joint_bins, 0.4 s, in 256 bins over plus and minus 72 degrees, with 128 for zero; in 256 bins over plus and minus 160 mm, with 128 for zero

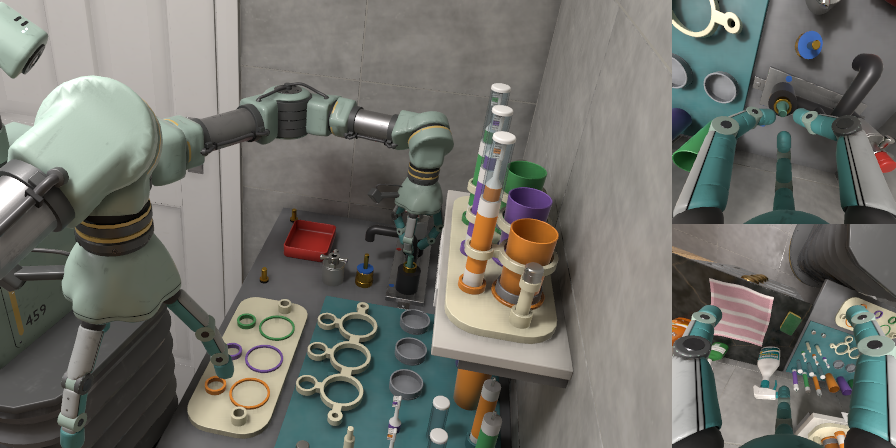R joints 122 38 -78 111 -106 139 119, 361 -162 396, 0 0 -100, 0 100 0, 142, tips 0 -82 147, 71 41 147, -71 41 147. L joints 86 74 -84 77 -128 112 118, 454 574 124, 0 0 -100, -88 48 0, 24, tips 0 21 146, 17 -10 145, -17 -10 145. Torso joints 409. Base. Camera 668 -507 841, -28 80 -53, 93 37 7

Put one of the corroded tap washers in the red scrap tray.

128 128 128 128 128 128 128 255 128 128 128 128 128 128 128 128 128 128 128 128 128 128 128 128 30 128 127 129 128 128 129 128 128 129 128 128 128 128
